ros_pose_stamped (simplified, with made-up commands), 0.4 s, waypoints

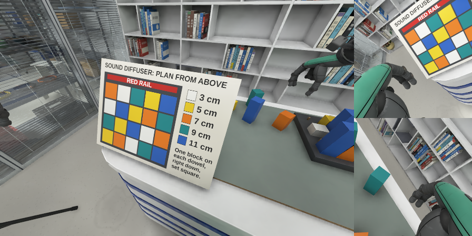R 695 -484 160, 0 -1 -100, 100 6 0, 62, tips 14 8 124, 24 85 125, 6 85 125, -10 40 66, -21 40 59. L 364 313 253, 0 -1 -100, -98 20 0, 62, tips 15 -8 124, 24 -86 125, 6 -86 125, -10 -40 66, -21 -39 60. Base. Head 0 22. Camera 240 0 396, 76 0 -65, 0 -100 0
right_pose: {position: {x: 0.6948, y: -0.4845, z: 0.1605}, orientation: {x: 0.687, y: 0.726, z: -0.004, w: 0.004}}
right_gripper: {position: 0.0621}
right_thumb: {thumb_x: 0.0145, thumb_y: 0.0083, thumb_z: 0.1241}
right_index: {index_x: 0.0237, index_y: 0.0853, index_z: 0.1254}
right_middle: {middle_x: 0.0060, middle_y: 0.0854, middle_z: 0.1255}
right_ring: {ring_x: -0.0099, ring_y: 0.0403, ring_z: 0.0658}
right_little: {little_x: -0.0212, little_y: 0.0396, little_z: 0.0591}
left_pose: {position: {x: 0.3636, y: 0.3133, z: 0.2534}, orientation: {x: 0.634, y: -0.773, z: 0.002, w: 0.003}}
left_gripper: {position: 0.0622}
left_thumb: {thumb_x: 0.0155, thumb_y: -0.0083, thumb_z: 0.1239}
left_index: {index_x: 0.0235, index_y: -0.0855, index_z: 0.1251}
left_middle: {middle_x: 0.0061, middle_y: -0.0856, middle_z: 0.1249}
left_ring: {ring_x: -0.0101, ring_y: -0.0401, ring_z: 0.0660}
left_little: {little_x: -0.0215, little_y: -0.0394, little_z: 0.0598}
base: {forward: 0.0000, left: 0.0000, turn_left: 0.000}
head: {pan: 0.000, tilt: 0.376}

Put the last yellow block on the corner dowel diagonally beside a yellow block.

right_pose: {position: {x: 0.7396, y: -0.3368, z: 0.1558}, orientation: {x: 0.536, y: 0.844, z: -0.002, w: 0.001}}
right_thumb: {thumb_x: 0.0145, thumb_y: 0.0084, thumb_z: 0.1241}
right_index: {index_x: 0.0237, index_y: 0.0855, index_z: 0.1255}
right_middle: {middle_x: 0.0059, middle_y: 0.0856, middle_z: 0.1255}
right_ring: {ring_x: -0.0099, ring_y: 0.0403, ring_z: 0.0660}
right_little: {little_x: -0.0212, little_y: 0.0391, little_z: 0.0595}
left_pose: {position: {x: 0.3639, y: 0.3134, z: 0.2527}, orientation: {x: 0.634, y: -0.773, z: 0.002, w: 0.003}}
left_index: {index_x: 0.0235, index_y: -0.0857, index_z: 0.1251}
left_middle: {middle_x: 0.0061, middle_y: -0.0857, middle_z: 0.1250}
left_ring: {ring_x: -0.0102, ring_y: -0.0401, ring_z: 0.0658}
left_little: {little_x: -0.0210, little_y: -0.0394, little_z: 0.0595}
base: {forward: -0.0001, left: 0.0002, turn_left: 0.000}
